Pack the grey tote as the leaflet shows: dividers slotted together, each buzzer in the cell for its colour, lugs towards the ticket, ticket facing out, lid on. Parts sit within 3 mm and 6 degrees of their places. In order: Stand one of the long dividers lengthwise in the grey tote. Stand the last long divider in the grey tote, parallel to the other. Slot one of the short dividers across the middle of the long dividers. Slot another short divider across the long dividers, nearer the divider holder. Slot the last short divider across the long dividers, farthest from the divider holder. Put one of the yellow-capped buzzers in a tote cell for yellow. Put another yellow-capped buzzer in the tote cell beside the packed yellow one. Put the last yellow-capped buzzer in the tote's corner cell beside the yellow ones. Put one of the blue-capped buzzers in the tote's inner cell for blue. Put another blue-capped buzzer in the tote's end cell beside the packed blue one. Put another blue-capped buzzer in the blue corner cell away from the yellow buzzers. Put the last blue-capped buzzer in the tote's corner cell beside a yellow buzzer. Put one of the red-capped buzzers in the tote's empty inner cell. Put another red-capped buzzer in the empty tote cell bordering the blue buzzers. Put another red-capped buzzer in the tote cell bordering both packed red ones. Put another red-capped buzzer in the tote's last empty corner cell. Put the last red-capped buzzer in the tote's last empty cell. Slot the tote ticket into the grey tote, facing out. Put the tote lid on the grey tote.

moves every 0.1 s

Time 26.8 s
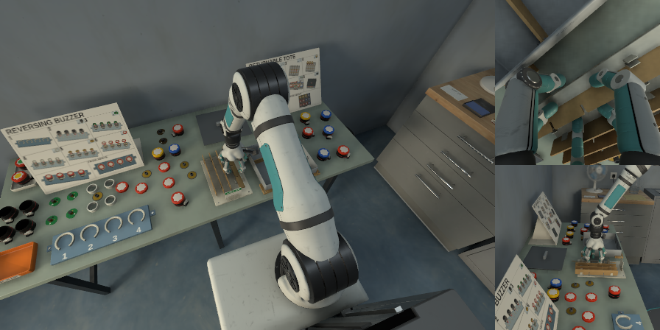C555 R486715404501600500407501463064t500460646i537488647m523532647r476532646l462488647e507571346

Rt500505500i495501500m497496500r503496500l505501500
Rt500505500i495501500m497496500r503496500l505501500
Rt500501500i498500500m499499500r501499500l502500500
Rt500503499i495502498m497496498r503496498l505502498
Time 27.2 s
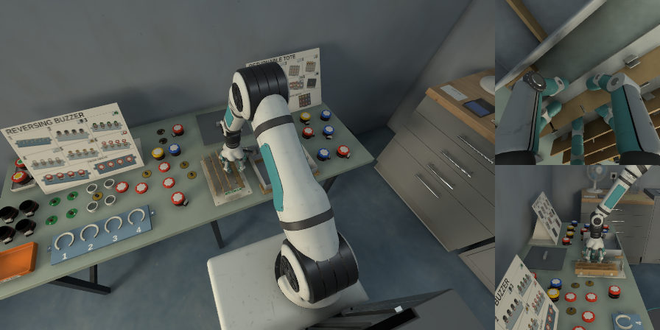C555 R486715404501600500407501463053t500466646i532489647m520528647r480528646l468489647e507571346

Rt500501500i499501500m499499500r501499500l501501500
Rt500501500i498501500m499498500r501499500l502501500
Rt500502499i497501499m498497499r502498499l503501499
Rt500503499i496501499r502497499l504501499
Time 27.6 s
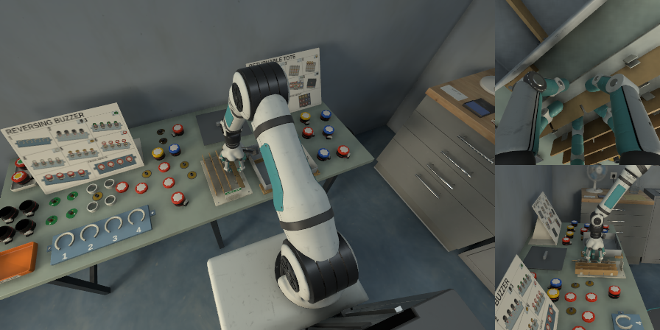C555 R486715404501600500407501463048t500467646i529491646m518525646r481526646l470491646e507571346

Rt500499500i500499500m500500501r500500501l501500500
Rt500501500i498501500m499498500r501499500l502501500
Rt500499501i501500501m501501501r499501501l499500501
Rt500503501i497501501m498498501r502498501l503501501
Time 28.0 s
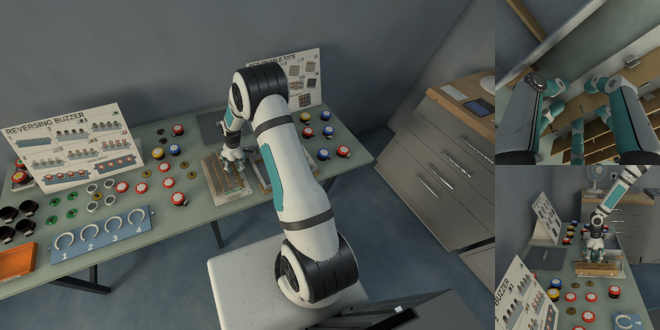C555 R486715404501600500407501463045t500469646i528491646m517524646r482525646l472491646e507571346

R502498500t500506501i494502501m497496501r503495501l506502501
Rt500509500i491503500m494492500r506492500l509503500
R502497500t500511500i489503500m493491500r507491500l510503500
R502497500t500511500i489504500m493490500r507491500l511503500
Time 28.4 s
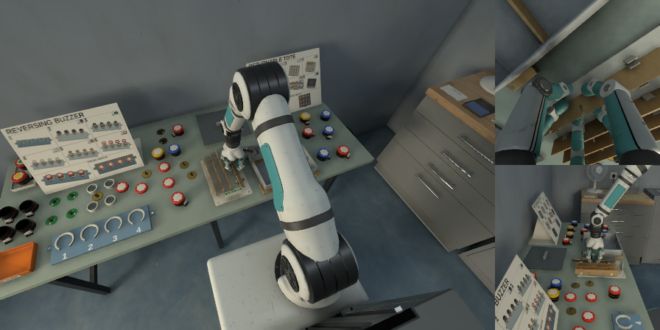C555 R486715404501600500407501463029t500478647i520493647m513518647r487518647l480494647e508571346

R502497500t500510500i494502500m497495500r505493500l506502500
R502497500t500505500i495502499m496495499r503495499l506502499
R502496500t500501499i497501498m498497498r502497498l503501498
R503496499t500501498i494502497m496495497r503496497l506502497
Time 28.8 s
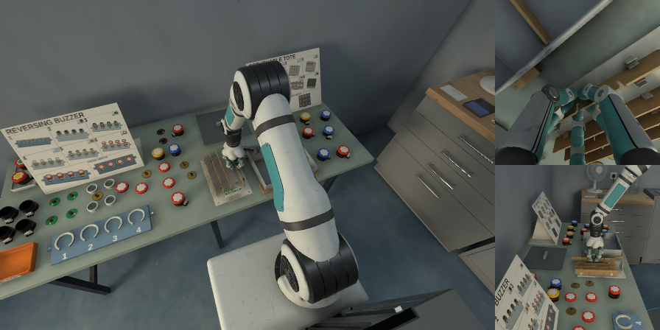C555 R486714404501600500407501463013t500486646i513495647m509512647r491512647l487495647e508570346

Rm497495497
R502497500t500502499i495503498m497495498r503496498
R501497500
R501496500
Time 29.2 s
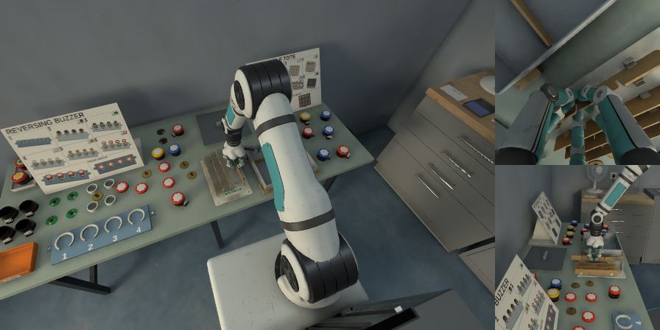C555 R487713404501600500407501463011t500487645i511495646m507511647r492511646l489495646e509569346

hold
hold
R501499499
hold
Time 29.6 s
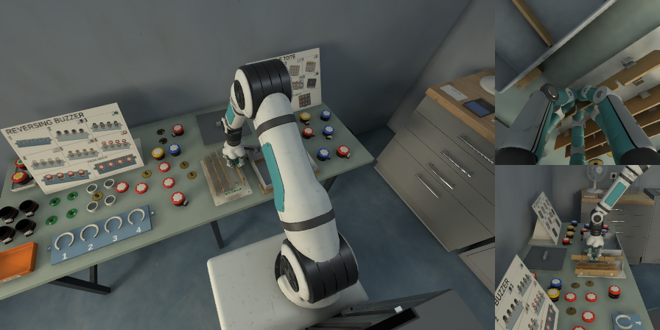C555 R487712404501600500407501463011t500487645i511495646m507511647r492511646l489495646e509569346

hold
hold
R501486500
R502472500
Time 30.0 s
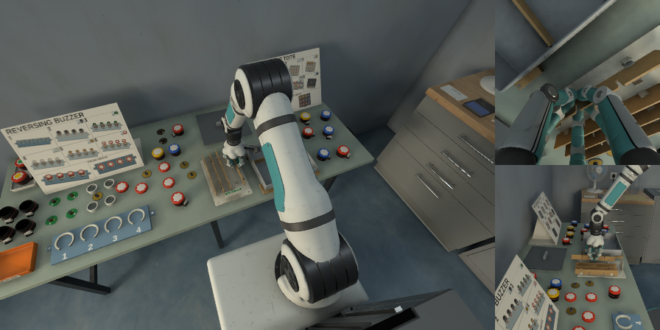C555 R487710404501600500407501463011t500487645i511495646m507511647r492511646l489495646e509567344

R505463499500503500500
R511462498500508500500
R525473497501520500500
R540487496501531500500
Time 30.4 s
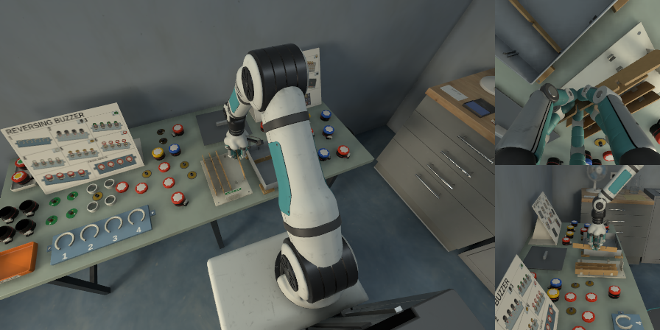C555 R492696404501600501402501478011t500487645i511495646m507511647r492511646l489495646e514557338

R547495496501536500500
R548498496502537500500
R548500495502538500500
R547499495502538501500
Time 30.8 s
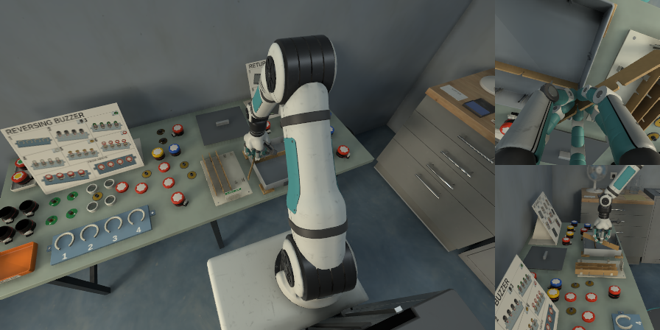C555 R513695402501600503406500534011t500487645i511495646m507511647r492511646l489495646e524553337

R547499495502537501500
R547499494501537500500
R547499494501537501500
R544501495502534501500
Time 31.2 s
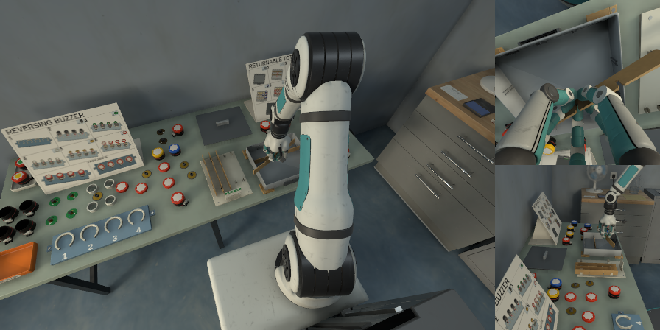C555 R533695400501600504440497580011t500487645i511495646m507511647r492511646l489495646e534551335

R532508497502525500500
R519513497501516500500
R508509499
R502502499500502500500
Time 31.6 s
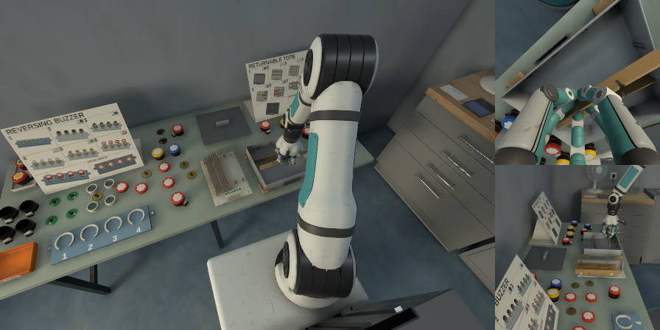C555 R543699399502600506463496593011t500487645i511495646m507511647r492511646l489495646e538553337

hold
hold
hold
hold
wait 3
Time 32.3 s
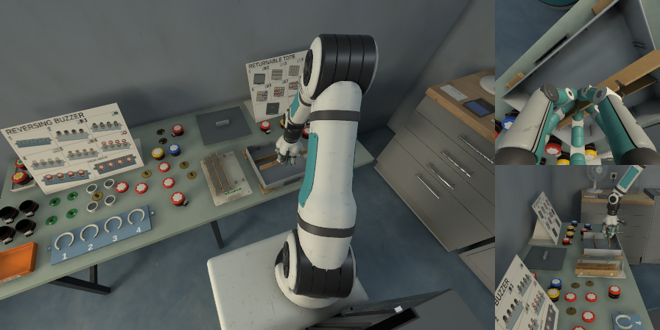C555 R543699399502600505464496593011t500487645i511495646m507511647r492511646l489495646e538553337

R499504499
R498509499
R498509500
R499507500
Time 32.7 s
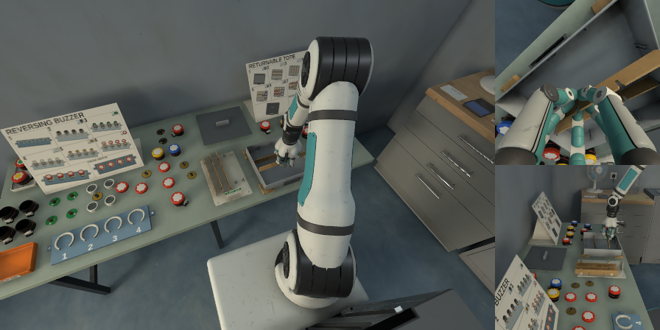C555 R542702399502600505464496593011t500487645i511495646m507511647r492511646l489495646e538555339

R499505498
R499504498500500501500
R500504499499500503500
R502505500499500504500
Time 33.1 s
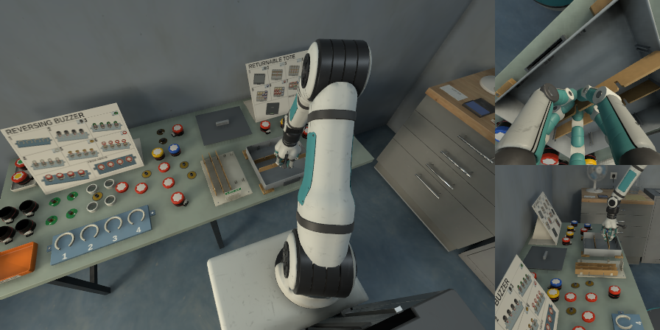C555 R542705399499600504464496593010t500487645i510495646m506511647r492511646l489495646e539556341

Ri497502498
hold
hold
hold
R500501499499500500500
